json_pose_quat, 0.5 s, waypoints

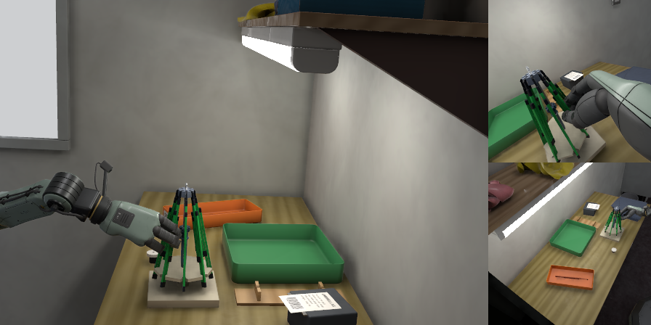R 561 507 155, -31 74 -60, 91 42 6, 1, tips 20 44 148, 30 65 150, 8 65 150, -14 51 68. Base. Camera 1746 111 634, -88 42 -23, 42 91 6
{"arm": {"position": [0.561, 0.507, 0.155], "rotation": [0.365, -0.470, -0.759, -0.263], "gripper": 0.001, "thumb": [0.020, 0.044, 0.148], "index": [0.030, 0.065, 0.150], "middle": [0.008, 0.065, 0.150], "ring": [-0.014, 0.051, 0.068]}, "base": [0.000, 0.000, 0.000]}

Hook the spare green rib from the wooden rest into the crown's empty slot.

{"arm": {"rotation": [0.364, -0.472, -0.759, -0.262], "gripper": 0.006, "thumb": [0.019, 0.042, 0.149], "index": [0.030, 0.066, 0.150], "middle": [0.008, 0.067, 0.150], "ring": [-0.013, 0.051, 0.068]}}
